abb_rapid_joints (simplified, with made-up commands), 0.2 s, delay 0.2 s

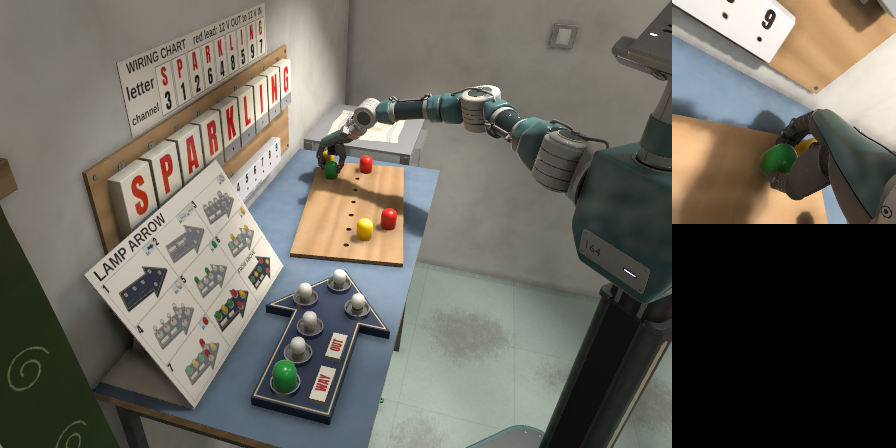R joints 97 106 -113 55 93 -38 8, 241 -842 48, 2 -1 -100, 56 -83 2, 33, tips 15 22 124, 24 70 125, 6 71 125, -10 40 63, -21 39 57. Torso joints 700. Base. Camera 840 417 758, -37 -75 -55, -90 43 3
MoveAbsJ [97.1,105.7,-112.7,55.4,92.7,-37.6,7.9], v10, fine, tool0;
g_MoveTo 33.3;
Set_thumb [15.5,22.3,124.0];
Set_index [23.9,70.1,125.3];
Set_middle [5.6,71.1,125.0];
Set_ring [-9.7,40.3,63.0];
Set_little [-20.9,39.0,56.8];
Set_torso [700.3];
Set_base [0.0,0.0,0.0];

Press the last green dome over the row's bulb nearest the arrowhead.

MoveAbsJ [96.7,106.1,-111.5,56.0,91.9,-38.3,8.2], v30, fine, tool0;
g_MoveTo 19.0;
Set_thumb [17.3,50.0,115.1];
Set_index [22.0,57.1,121.3];
Set_middle [6.1,56.1,120.0];
Set_ring [-9.7,40.4,59.1];
Set_little [-20.4,39.9,53.8];
Set_base [-0.2,-0.1,0.0];
